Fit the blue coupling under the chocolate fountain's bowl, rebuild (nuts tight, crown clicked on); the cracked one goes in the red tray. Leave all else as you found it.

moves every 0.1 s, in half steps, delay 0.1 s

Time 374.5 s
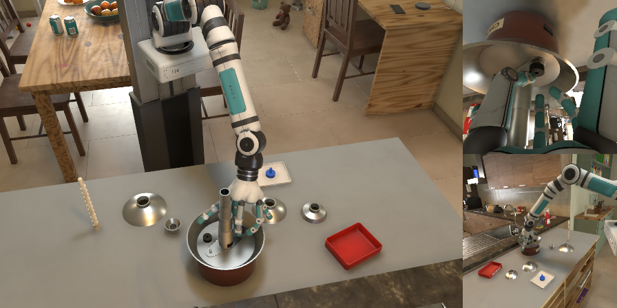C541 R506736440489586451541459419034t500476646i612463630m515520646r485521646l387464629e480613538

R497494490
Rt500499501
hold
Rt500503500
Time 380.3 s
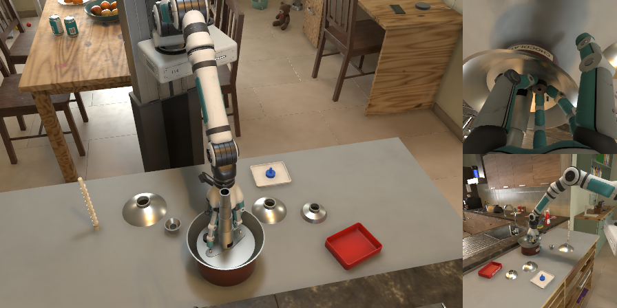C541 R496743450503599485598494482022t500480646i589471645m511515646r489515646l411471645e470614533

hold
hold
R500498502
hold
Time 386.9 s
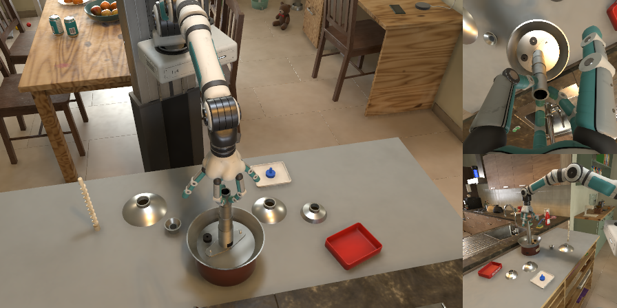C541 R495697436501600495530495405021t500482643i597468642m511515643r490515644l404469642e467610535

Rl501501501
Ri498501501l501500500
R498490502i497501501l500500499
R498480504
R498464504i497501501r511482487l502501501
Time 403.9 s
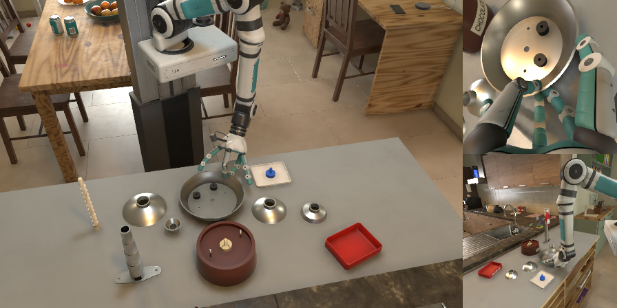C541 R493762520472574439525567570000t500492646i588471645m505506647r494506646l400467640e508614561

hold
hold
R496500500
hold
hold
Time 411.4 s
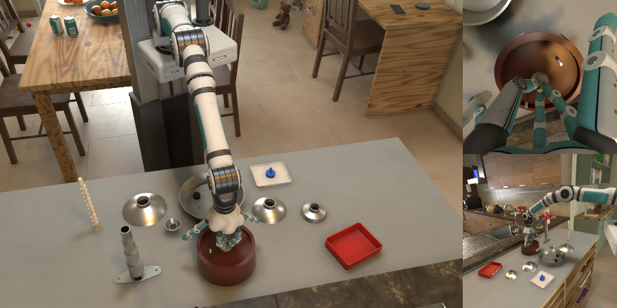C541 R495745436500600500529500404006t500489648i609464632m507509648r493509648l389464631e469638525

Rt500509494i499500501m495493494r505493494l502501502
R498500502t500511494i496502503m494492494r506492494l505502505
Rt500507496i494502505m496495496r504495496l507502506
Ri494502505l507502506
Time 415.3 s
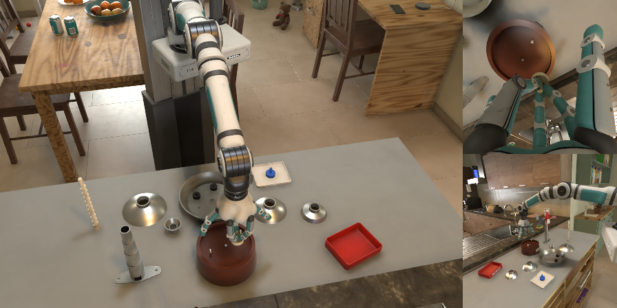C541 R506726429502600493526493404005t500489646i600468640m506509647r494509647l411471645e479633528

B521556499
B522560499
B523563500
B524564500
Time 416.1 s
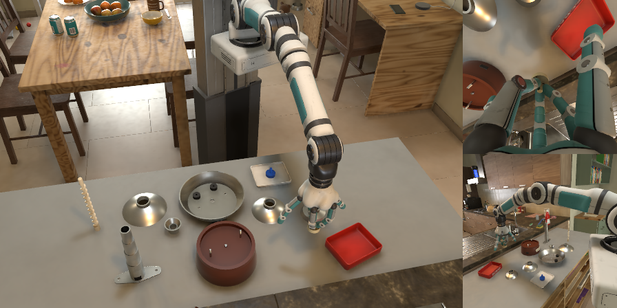C541 R557727439502600493525493404005t500489646i600468640m506509647r494509647l411471645e534633538

B518551499
B516544500
B514537500
B511529500
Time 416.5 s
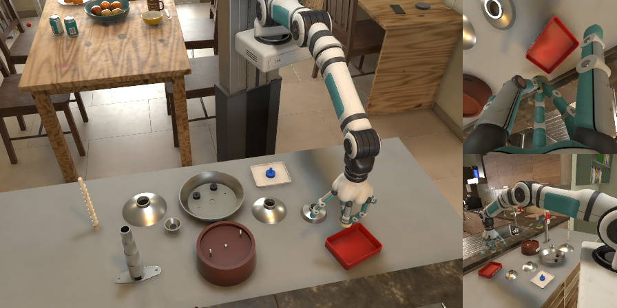C541 R583726444502600493525492403005t500489646i600468640m506509647r494509647l411471645e557633543

B507521499
B504512500
hold
hold
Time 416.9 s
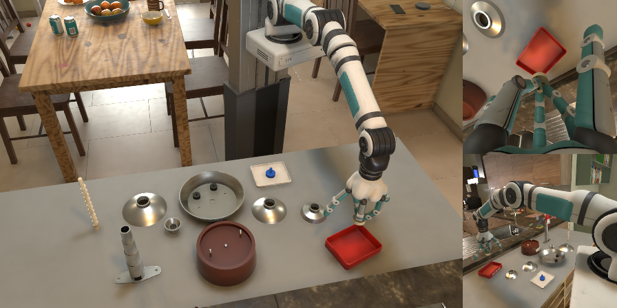C541 R591726446502600493525492403005t500489646i600468640m506509647r494509647l411471645e567633545

hold
hold
hold
R504526504
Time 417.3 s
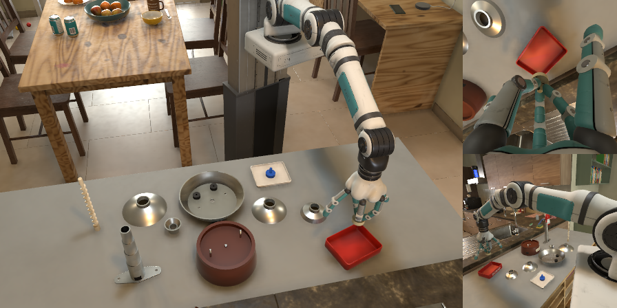C541 R590726445502600493525493403005t500489646i600468640m506509647r494509647l411471645e567633545

R506558506
R507580509
R508584507
R506576506
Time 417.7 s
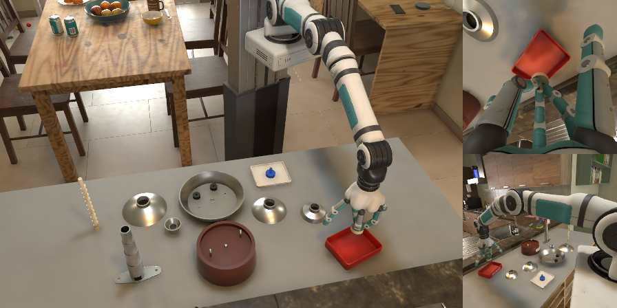C541 R592740446502600493525493403005t500489646i600468640m506509647r494509647l411471645e568639544

R502556504
R498528504
hold
R498498502
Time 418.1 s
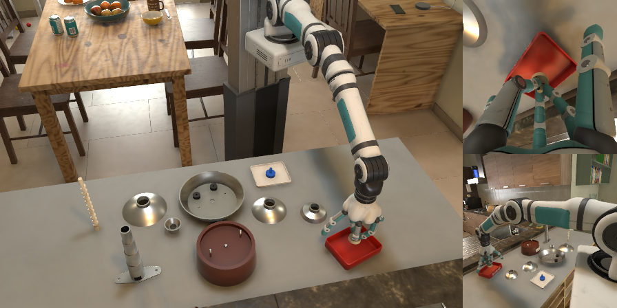C541 R593750447502600493525493403005t500489646i600468640m506509647r494509647l411471645e569648543

hold
hold
R502516504
R504534506
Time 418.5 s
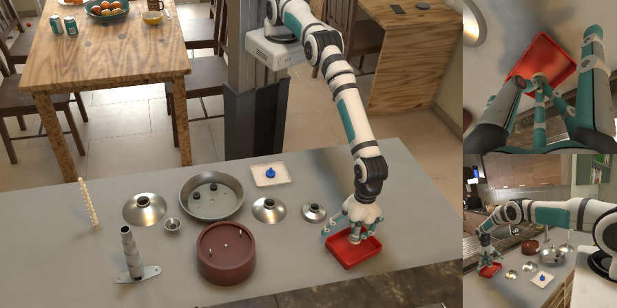C541 R593751447502600493525492403005t500489646i600468640m506509647r494509647l411471645e569649543

R502540504500498500500m496494496r505495497
R500536502
R498528504
R498518504
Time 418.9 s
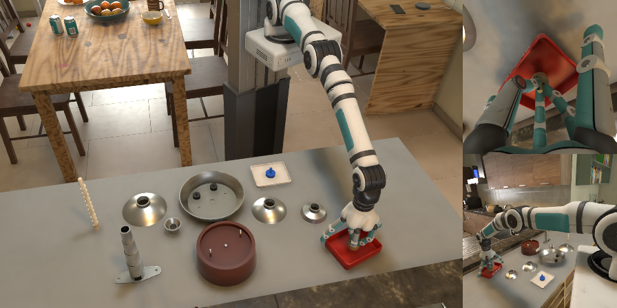C541 R593760447502600493526493404005t500489646i600468640m507508647r494509647l411471645e569657543

hold
hold
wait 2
Rt500503498m498497498r502497498
Rt500501500m500499500r500499500
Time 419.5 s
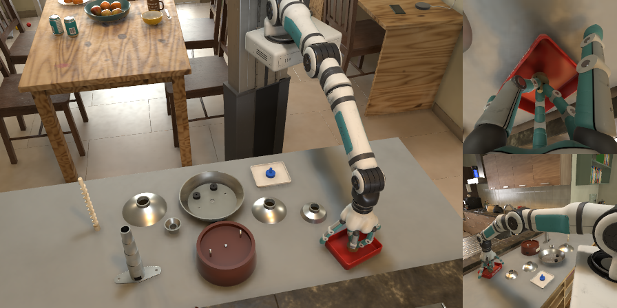C541 R593761447502600493526493404005t500489646i600468640m507508647r494509647l411471645e569659543

Rt500499500m500501500r500501500
Rm500501500r500501500
Rt500499499m500501499r499501499
Rm501501499r499501499
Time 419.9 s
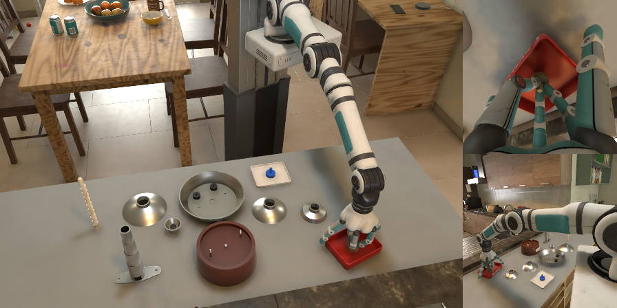C541 R593761447502600493526493404008t500488647i600468640m508509647r493509648l411471645e569659543

Rt500495500i501500499m503505500r497505500l498500499
Rt500494500i506498495m503505500r496505500l488496493
Rt500496500i509497493r497504500l484495490
Rt500499500i509497493l484495490
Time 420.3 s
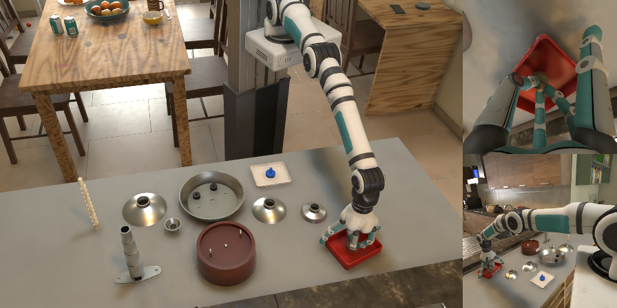C541 R593761447502600493526493404016t500483646i599468641m510513646r491513647l408470644e569659543

Rl488496491
Ri507497493l491497493
Ri506498494l494498495
hold
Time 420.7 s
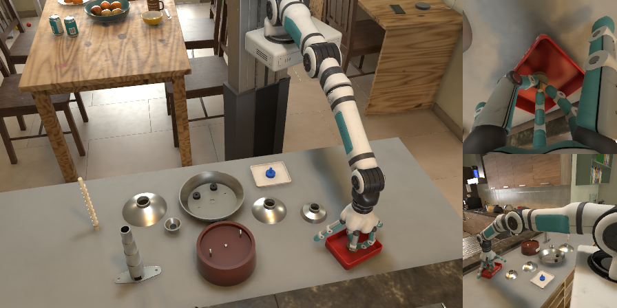C541 R593761447502600493526493404020t500482646i608465634m511515647r489515647l391464633e569659543

hold
R498472504t500497500m502502500r498502500l499500499
R493450509
R480456526m501502500
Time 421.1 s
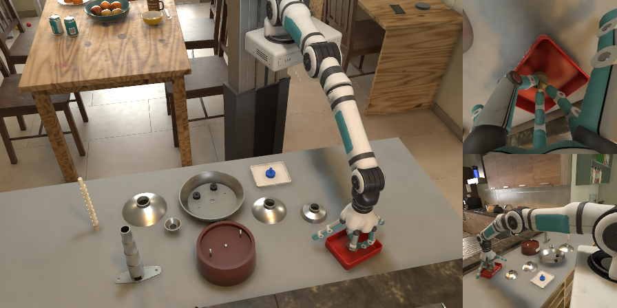C541 R593760447502600493526493404021t500482646i612464629m511515646r489515647l388463630e569656543

R466482547502502500500
R460492555
R453494566502500500500
R444496580
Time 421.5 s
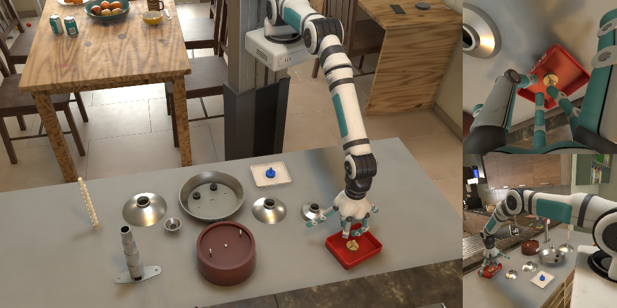C541 R587754455502600493525493403025t500479646i612464629m512517647r488517647l389464631e567637544

R435496587504500502500
R435498589
R437500587504502500500
R435498587504502500500
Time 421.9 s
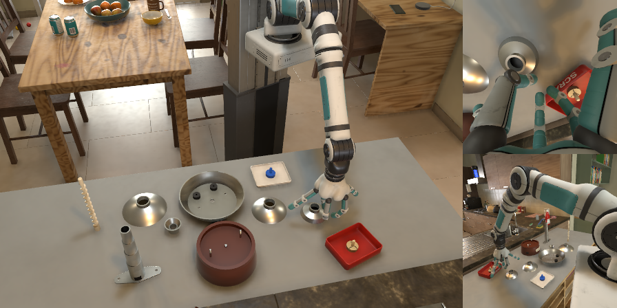C541 R574753473501600495525494403025t500479646i612464629m512517647r488517647l389464631e561619549

R435498587
R435498587504500502500
R437498587
R437498587504502500500
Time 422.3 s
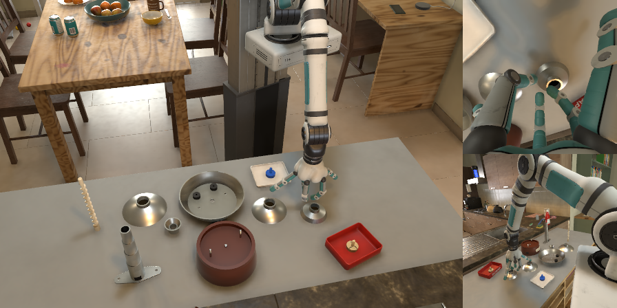C541 R561753492501600496524496403025t500479646i612464629m512517647r488517647l389464631e555607554

R435500587
R435500587504500502500
R439498583
R442498580
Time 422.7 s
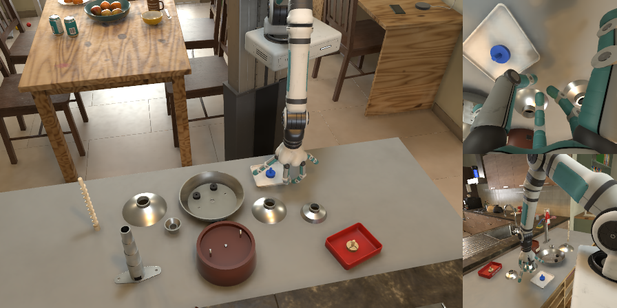C541 R547754512501600498524498403025t500479646i612464629m512517647r488517647l389464631e547600559

R453498566502502500500
R466498547
R482498525502500502500
R493500509
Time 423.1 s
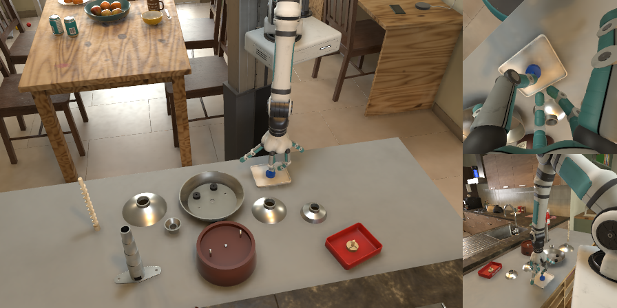C541 R537753526500600499523499403025t500479646i612464629m512517647r488517647l389464631e541595563

hold
hold
R492518503
R488538505t500501500m499499500r502498500
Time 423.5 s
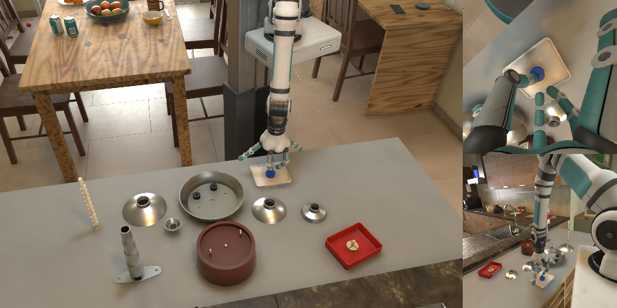C541 R536753527500600500523500403025t500479646i612464629m512517647r488517647l389464631e540595563

R492540505m500499500r501499500
R498530502t500504498i499500501m498497498r503497498l500500499
R500514502t500501500i500499500m499499500r501499500l499499498
R500502502r501499500l498499498
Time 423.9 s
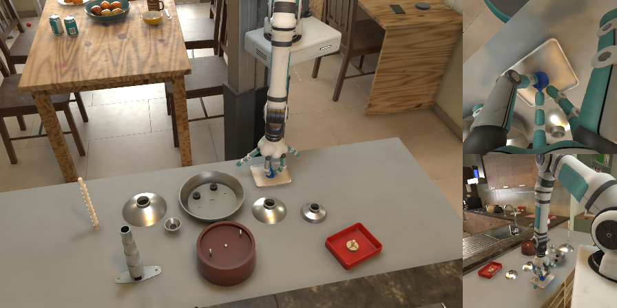C541 R535761527500600500523500403023t500480646i612464629m512516647r488516647l389464631e539602558

Rt500502499i499500501m498498499r502497499l498499498
Rt500500501i501500500m500500501r500499500l496499496
Rt500503501m498497500r502497500
Rm498497501r502497501
Rt500505500m497496500l497499497
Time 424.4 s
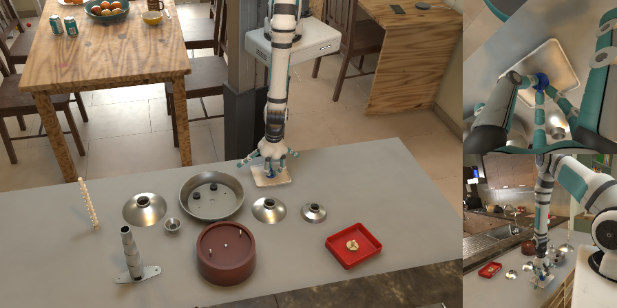C541 R535762527499600500523500403018t500482646i613463629m510514647r490513646l390464632e539602558

Rt500505500m497496500r503496500
Rt500505500m497495500r504495500
Rt500505500m497495500
Rt500501500m496495500r504494501
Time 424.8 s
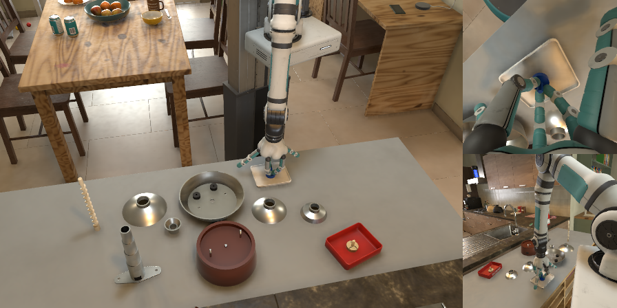C541 R535762527499600500523500403008t500488647i613463629m507510647r493509647l390464632e539602558

Rt500504497i499501501m497497497r503497497
Rt500508495i495502504m495495495r505494494l500500499
Rt500512493i494502505m494493493r507493492l503501503
Rt500510494i494502505l506502505
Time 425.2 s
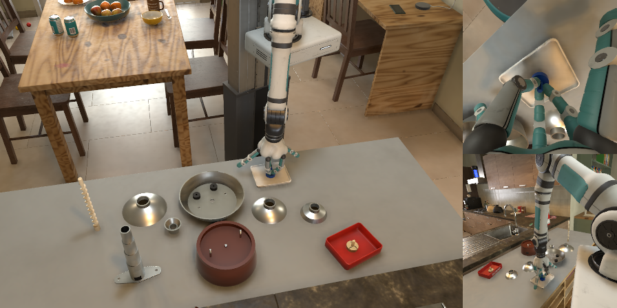C541 R535762527499600500523500403006t500488647i613464629m507508648r493507649l390464632e539602558

Ri494502505l506502504
Ri494502505l505502504
Ri494502504l505502504
Ri494502504l506502504
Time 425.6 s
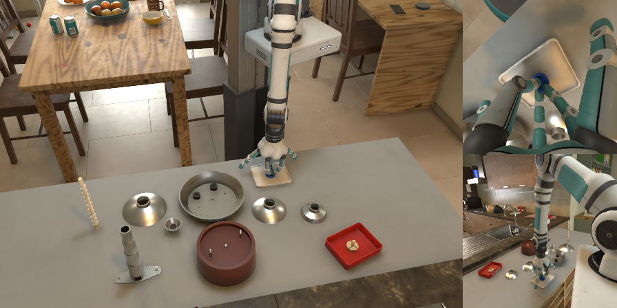C541 R535762527499600500523500403005t500490646i604466636m507509647r494507647l398467638e539602558

Ri493502504l502501502
R498494502i493502504
R498484502i493502504l501500500
R500476502i494502503l501500500
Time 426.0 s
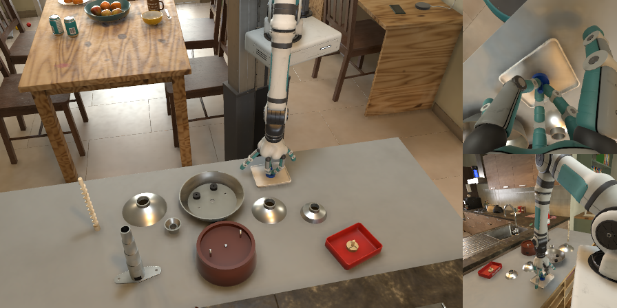C541 R535762527499600500523500403005t500490646i598468640m507509647r494507647l402468641e539602558

R500472502i494502503m494493495l502500501
R500478502l504501502
R500488502
hold
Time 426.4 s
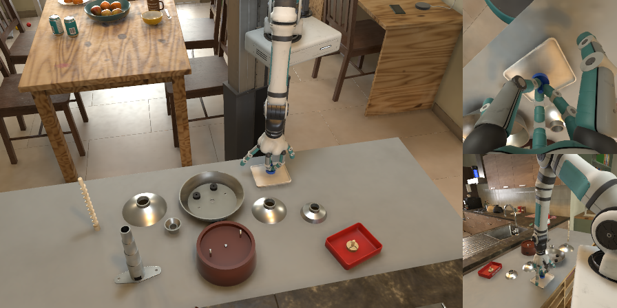C541 R535757527499600500523500403005t500490646i590471644m507509647r494507647l403468642e539598561

Rr507494494l503501502
hold
R504484498
R511458491500498500500
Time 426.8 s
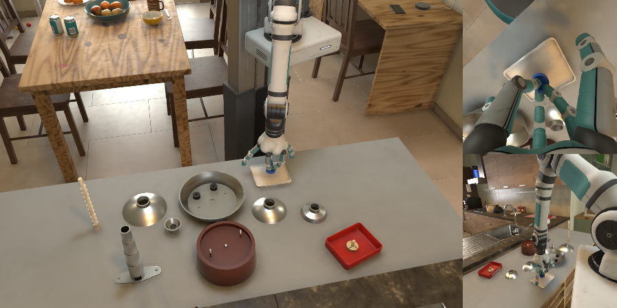C541 R535756527499600500523500403005t500490646i589471645m507509647r494508647l407470644e539598561

R526448474500494498500l499500499
R550458450500488498500
R566470433500484500500
R570474427502484500500r508493495l502501500
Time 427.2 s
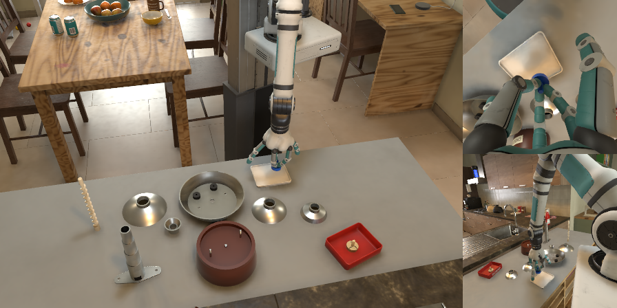C541 R541748521500600500528500404005t500490646i589471645m507509647r494508647l408470644e543593565

R570474427502484498500
R570472429500482498500t500508496l503501501
R568472431498482498500
R568472431498484498500
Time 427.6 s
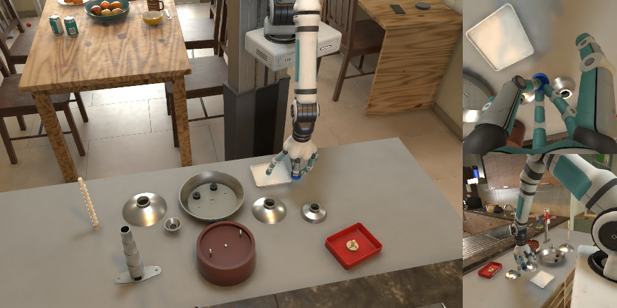C541 R556742504500600501540501408005t500490646i589471645m507509647r494508647l410471644e552596562

R568472429500484498500
R570472429500484498500
R570472429500484498500
R568472429500484498500
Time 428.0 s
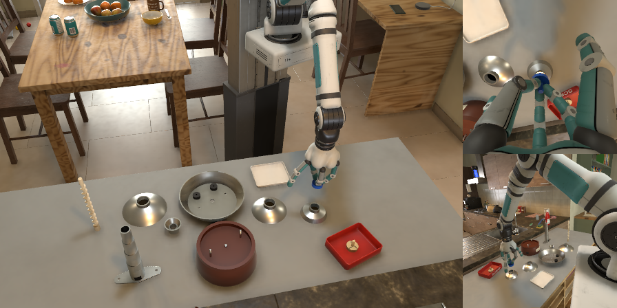C541 R571736488501600501551501414005t500490646i589471645m507509647r494508647l411471645e559601559

R568472429500484498500
R568472429498484498500
R566474431498484498500
R563474435498484498500
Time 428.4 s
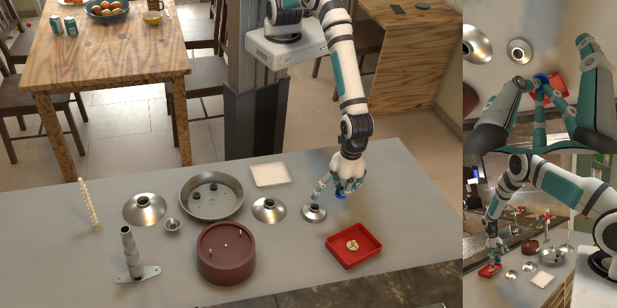C541 R586731472502600502561501421005t500490646i589471645m507509647r494508647l411471645e565611553

R555478444500486498500
R541482459500490498500
R524488476498494498500
hold
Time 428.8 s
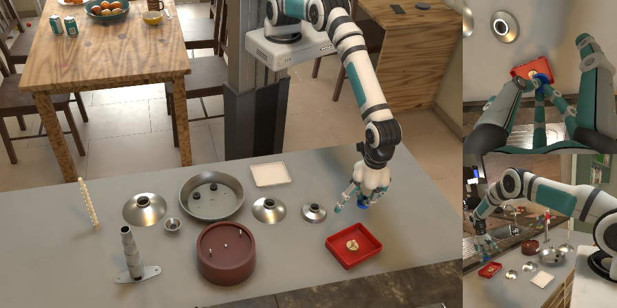C541 R598726460502600503569501428005t500490646i589471645m507509647r494508647l411471645e570624549

R500496500
hold
hold
hold
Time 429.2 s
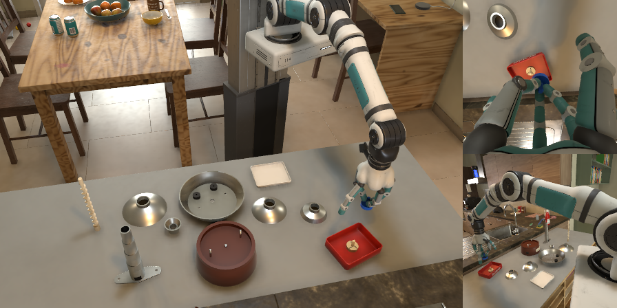C541 R599726458503600502570500429005t500490646i589471645m507509647r494508647l411471645e571625548

B500499500
B498496500
B496489500
B494481500
B491473500
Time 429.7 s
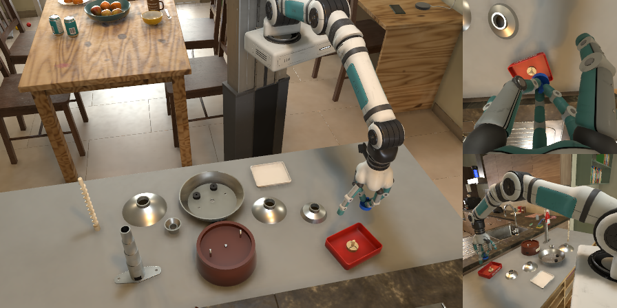C541 R598726458503600502570500428005t500490646i589471645m507509647r494508647l411471645e569625548

B488467500
B486461500
B485455500
B483450501
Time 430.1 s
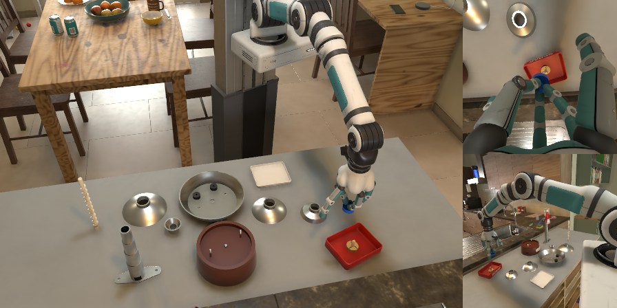C541 R583726455503600502570499428005t500490646i589471645m507509647r494508647l411471645e554625545

Rm493493495r508494494 B481446501
B480443500
B480441500
B480441500
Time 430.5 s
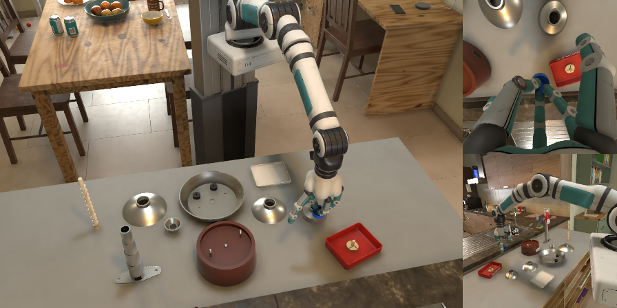C541 R559726450503600502570499429005t500490646i589471645m507509647r494508647l411471645e530625540

B479441500
B479442500
B481444501
B482447500
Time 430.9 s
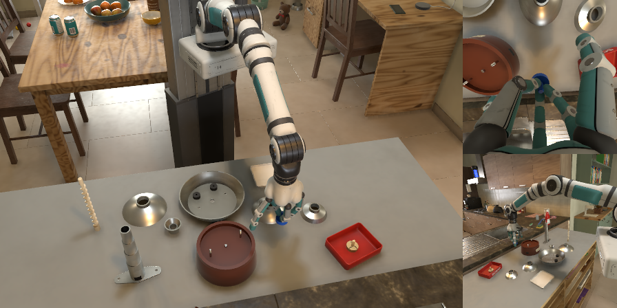C541 R532726444503600502570499429005t500490646i589471645m507509647r494508647l411471645e504625534

B483451500
B485457500
B487463500
B489469500
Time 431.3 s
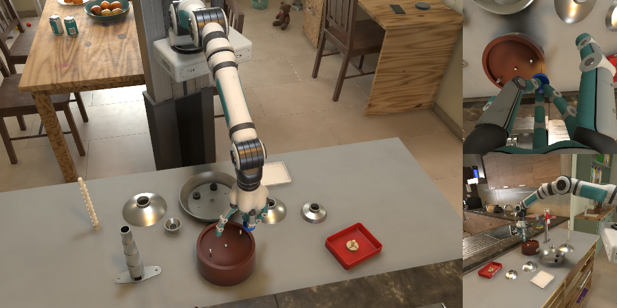C541 R509726439503600502570499429005t500490646i589471645m507509647r494508647l411471645e481625529

B491475501
B494482500
B497490500
hold
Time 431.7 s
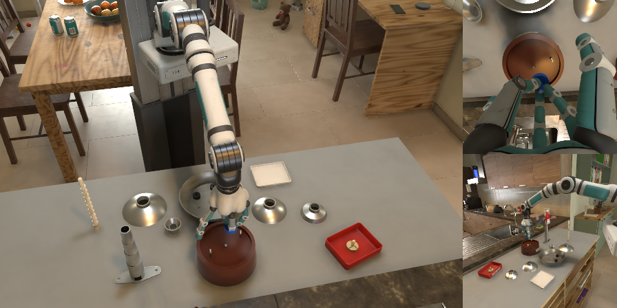C541 R498726437503600502570499429005t500490646i589471645m507509647r494508647l411471645e470625527

hold
hold
hold
hold
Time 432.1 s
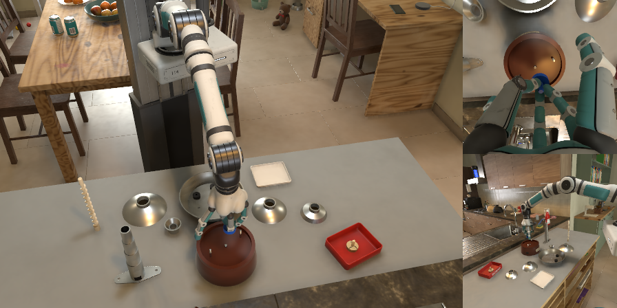C541 R498726436503600502570500429005t500490646i589471645m507509647r494508647l411471645e469625526

hold
hold
hold
R490524501500502500500
